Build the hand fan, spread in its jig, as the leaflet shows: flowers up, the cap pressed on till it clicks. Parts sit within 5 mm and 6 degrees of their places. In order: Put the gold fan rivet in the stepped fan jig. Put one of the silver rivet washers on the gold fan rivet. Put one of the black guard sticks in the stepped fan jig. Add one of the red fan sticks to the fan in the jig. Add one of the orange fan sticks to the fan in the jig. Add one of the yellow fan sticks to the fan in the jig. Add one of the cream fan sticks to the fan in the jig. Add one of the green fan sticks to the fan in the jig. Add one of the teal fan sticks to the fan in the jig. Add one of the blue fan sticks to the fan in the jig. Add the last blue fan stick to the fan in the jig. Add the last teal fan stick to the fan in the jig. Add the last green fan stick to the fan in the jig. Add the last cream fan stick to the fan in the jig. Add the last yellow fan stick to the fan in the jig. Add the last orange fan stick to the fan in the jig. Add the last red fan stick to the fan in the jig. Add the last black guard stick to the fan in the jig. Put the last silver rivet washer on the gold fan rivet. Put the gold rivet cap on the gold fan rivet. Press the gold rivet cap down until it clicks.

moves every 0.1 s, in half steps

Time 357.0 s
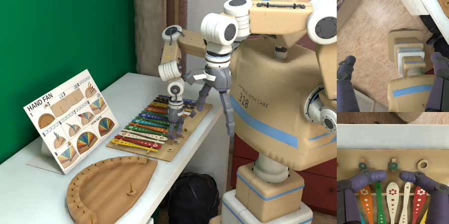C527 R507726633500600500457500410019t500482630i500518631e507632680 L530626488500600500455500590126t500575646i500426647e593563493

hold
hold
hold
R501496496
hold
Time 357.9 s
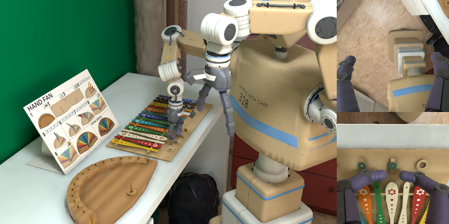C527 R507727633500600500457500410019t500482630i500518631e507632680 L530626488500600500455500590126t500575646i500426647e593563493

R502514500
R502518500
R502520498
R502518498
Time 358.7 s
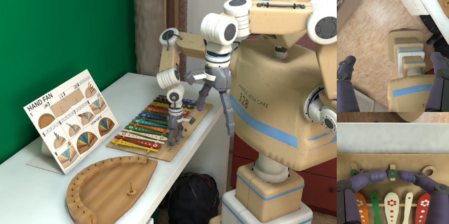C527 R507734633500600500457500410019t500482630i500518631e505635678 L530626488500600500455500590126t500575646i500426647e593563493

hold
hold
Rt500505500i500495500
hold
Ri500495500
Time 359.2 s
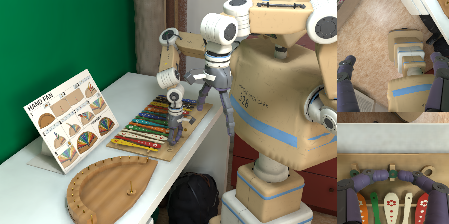C527 R507734633500600500457500410012t500486630i500515631e505635678 L530626488500600500455500590126t500575646i500426647e593563493

Rt500498500i500499500
Rt500500499i500496498
R502498500t500502498i500494496
hold
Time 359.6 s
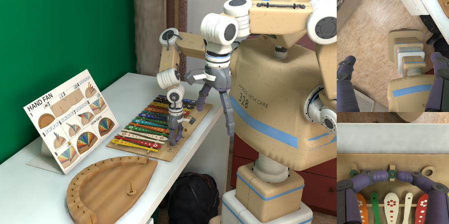C527 R507734633500600500457500410011t500485629i500513630e505635678 L530626488500600500455500590126t500575646i500426647e593563493

Rt500503499i500496499
Rt500503499
hold
R502496498
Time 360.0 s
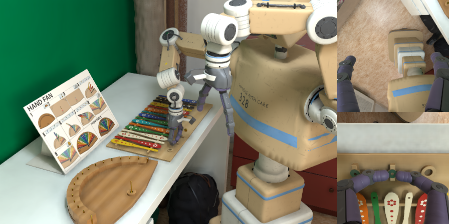C527 R507734633500600500457500410009t500486629i500512630e505635678 L530626488500600500455500590126t500575646i500426647e593563493

R502492498
R499482492
R493468483t500503499i500496498
R482458462
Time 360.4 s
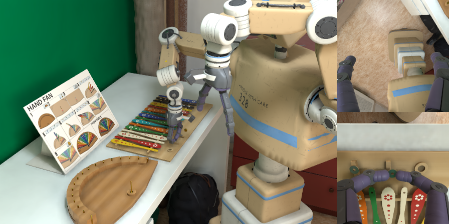C527 R506729630500600500457500410009t500487629i500512630e504634677 L530626488500600500455500590126t500575646i500426647e593563493

R472452440
R461452418
R452454400
R450464392
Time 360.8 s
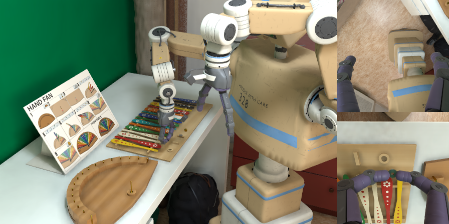C527 R497720612500600500457500410008t500487629i500512630e493628662 L530626488500600500455500590126t500575646i500426647e593563493

R447474385
R446484387
R445490383
R447494385e485488386
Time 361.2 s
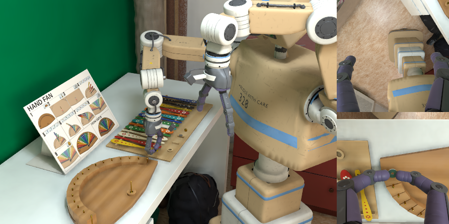C527 R485718588501600501457501410008t500487629i500512630e485626638 L530626488500600500455500590126t500575646i500426647e593563493

R445496385e492484385
R446496391e503494389
R449496396e511502390
R452498404
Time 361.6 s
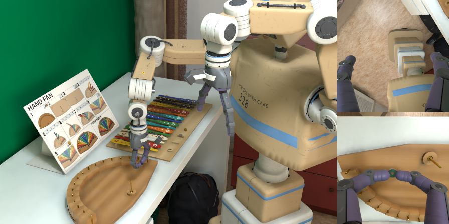C527 R473717564501600501457501410008t500487629i500512630e486624614 L530626488500600500455500590126t500575646i500426647e594563493

R459498418
R468498438
R478498462
R489498482
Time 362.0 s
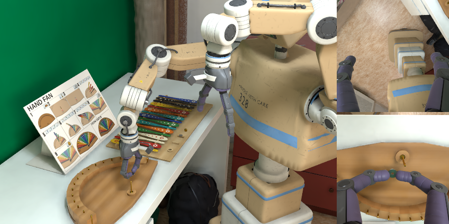C527 R467717552501600500457501410008t500487629i500512630e491626597 L530626488500600500455500590126t500575646i500426647e594563493

R497498495
hold
hold
hold
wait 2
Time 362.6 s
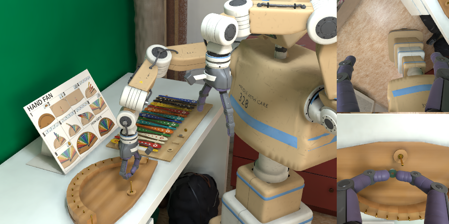C527 R467717552500600500457500410008t500487629i500512630e491626596 L530626488500600500455500590126t500575646i500426647e594563493

hold
R503496505
hold
hold
R502498500
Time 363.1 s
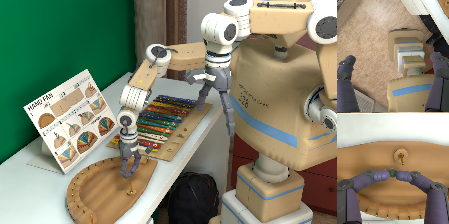C527 R467717552500600500457500410008t500487629i500512630e491626596 L530626488500600500455500590126t500575646i500426647e594563493

B501500500
B505503500
B510506500
B512506500
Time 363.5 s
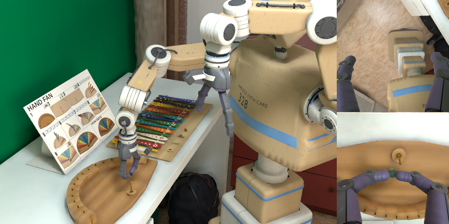C527 R465717550500600500457500410008t500487629i500512630e489626594 L529626486500600500455500590126t500575646i500426647e592563491

B507504500
hold
hold
hold
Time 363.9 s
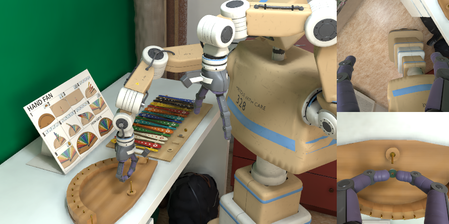C527 R464717548500600500457500410008t500487629i500512630e488626593 L528626484500600500456500590126t500575646i500426647e592562489

hold
hold
hold
hold
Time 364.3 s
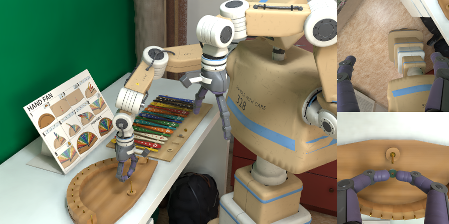C527 R464717548500600500457500410008t500487629i500512630e488626592 L527626484500600500455500590126t500575646i500426647e591563489

hold
R506500501
R509502497
R513504496
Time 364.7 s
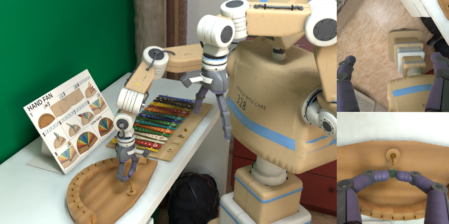C527 R465718548500600500457500410008t500487629i500512630e488626592 L527626484500600500455500590126t500575646i500426647e591563489

R513504498
R510504500
R508506499
R509506497
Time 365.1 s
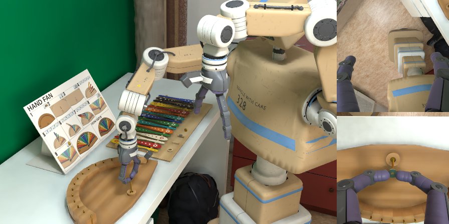C527 R466719547500600500457500410008t500487629i500512630e488627592 L527626484500600500455500590126t500575646i500426647e591563489

R506504499
R504502501
R502502502
R502504502
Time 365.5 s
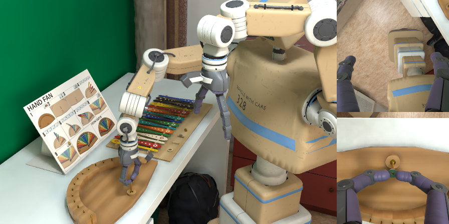C527 R467721547500600500457500410008t500487629i500512630e489628592 L527626484500600500455500590126t500575646i500426647e591563489

R502506502
R504508503
R504510503
R504510503
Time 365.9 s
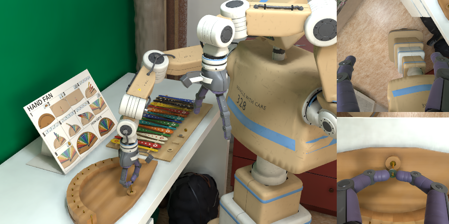C527 R467723547500600500457500410008t500487629i500512630e489630591 L527626484500600500455500590126t500575646i500426647e591563489

R502508500
R502508500
R502508500
R502508500
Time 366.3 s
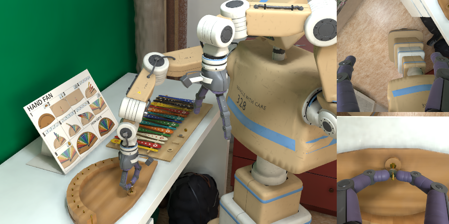C527 R467726547500600500457500410008t500487629i500512630e489632591 L527626484500600500455500590126t500575646i500426647e591563489

R504508503
R504510503
R502508502
R502508500
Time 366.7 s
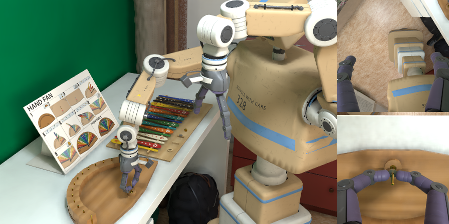C527 R467728547500600500457500410008t500487629i500512630e489633590 L527626484500600500455500590126t500575646i500426647e591563489

R504508501
R504508503
R502508502
R502508500
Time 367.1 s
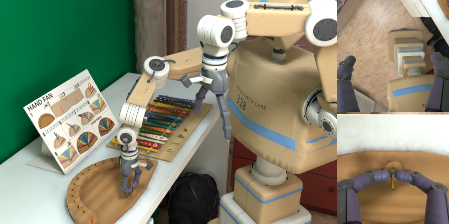C527 R467730547500600500457500410008t500487629i500512630e490635590 L527626484500600500455500590126t500575646i500426647e591563489

R504506501
R502502502
hold
hold
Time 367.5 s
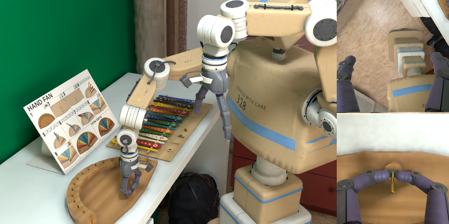C527 R467732547500600500457500410009t500487629i500512630e490636590 L527626484500600500455500590126t500575646i500426647e591563489

hold
Rt500502499i500498499
Rt500501500i500499500
Rt500498500i500502500
Rt500495500i500504500
Ri500505500
hold
